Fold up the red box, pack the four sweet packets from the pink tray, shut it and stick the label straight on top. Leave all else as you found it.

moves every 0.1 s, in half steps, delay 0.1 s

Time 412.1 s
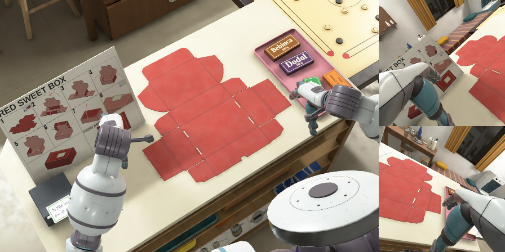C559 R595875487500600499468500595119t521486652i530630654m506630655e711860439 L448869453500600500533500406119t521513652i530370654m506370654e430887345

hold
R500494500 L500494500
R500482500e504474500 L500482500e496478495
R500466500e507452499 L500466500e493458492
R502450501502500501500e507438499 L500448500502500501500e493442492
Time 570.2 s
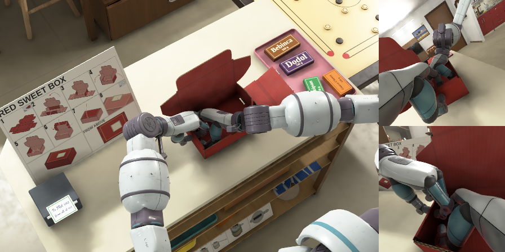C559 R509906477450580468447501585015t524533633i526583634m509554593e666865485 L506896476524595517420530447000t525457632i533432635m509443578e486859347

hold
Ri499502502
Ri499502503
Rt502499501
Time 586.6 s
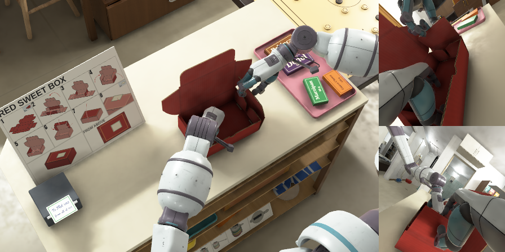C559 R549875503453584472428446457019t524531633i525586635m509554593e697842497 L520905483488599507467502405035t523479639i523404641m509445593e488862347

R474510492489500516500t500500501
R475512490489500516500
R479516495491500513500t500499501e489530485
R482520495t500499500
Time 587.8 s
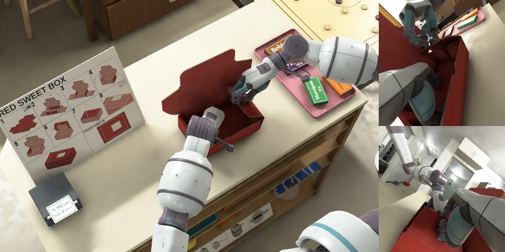C559 R543881500453584472428445457000t525548627i527574632m509554587e691845496 L520905483488599507468502405035t522479639i523404641m509445593e488862347

R499514504512500479500t501507499i502489496m500500496e494456523
R499512504513502477500t500506500i501491498m500500496e490452525
R498508506514502476500t498491506i498507506m500500506e486452524
R497508505514500476500t499491505e479452524
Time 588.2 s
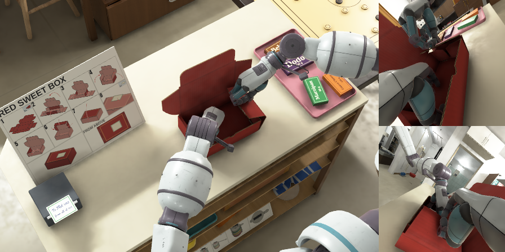C559 R544883500467592480421462453000t525550629i528568632m509553584e690836501 L520905483488599507468503405033t522478638i523404641m509445593e488862347

R494504505513498477500t499490504i498508503m500501509 Lt500499501
R495504507512500479500t500492501i499509501
R498506506507500486500t500494500i499508500 Lt500500501
R503508507505500493500t500496500i499507500
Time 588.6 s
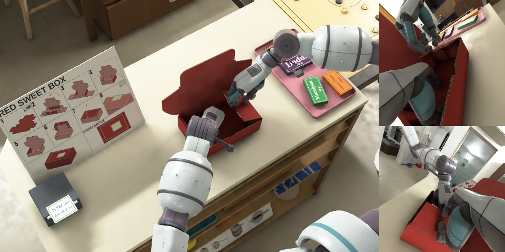C559 R544883501480597488417476450009t524538633i526580635m509554593e685829505 L520905483488599507468503405033t522478638i523404641m509445593e488862347

R503506509t500499500
R503506509t500496500i499505500
R503506507t500495500i499506500 Lt500500501
R503508507
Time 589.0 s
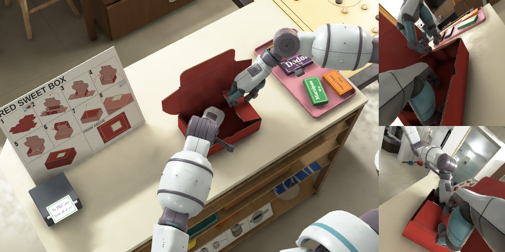C559 R546884502480597489416477450016t524534633i525586635m509554593e686828505 L520905483488599507468503405033t522478638i523404641m509445593e488862347

R503506507t500496500i499505500 Li499496503
R503506507t500494500i499507500 Lt499501501i499495503
R503506507497500501500
R502506508
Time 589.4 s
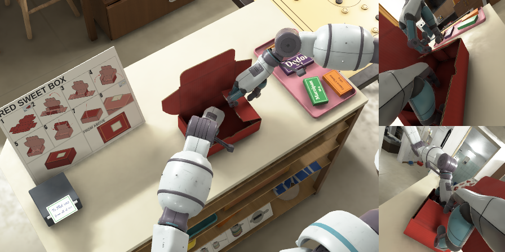C559 R547884502480597488417477450026t524528633i524593635m509554593e687829504 L520905484488599507468503405033t522478638i523405641m509445593e488862347

R502506508499500502500t500496501i499505501
R502506508498500503500t500495504i499505504
R504506508497500505500t500496503
R504506508t496495508i498503507
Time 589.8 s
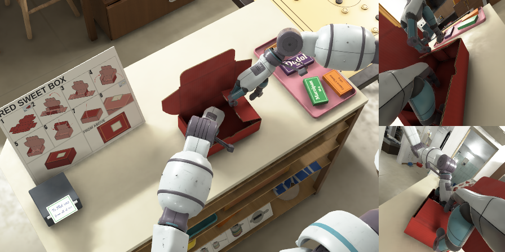C559 R548884503477597487417474450033t524523636i523598638m509554593e689830504 L520905484488599507468503405033t522478638i523405641m509445593e488862347

R504506508497500505500t496496507i498506509 Li499494503
R503504507494500508500t499497505i498504509 Lt499501501
R504504508493500510500 Lt499502501
R503506507492500512500t501499501i499500503
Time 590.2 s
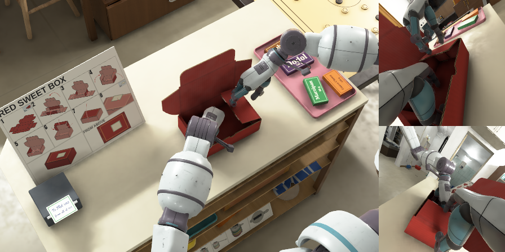C559 R549884503472595484419468451040t522519643i521603648m509554593e692833502 L520905484488599507468503405033t522478638i523405641m509445593e488862347

R502508508490500515500i500498500
R501516506486500520500t500499500i500497499
R499520504484500523500i501496498e515548474
R499522504483500525500i501496498e512554472
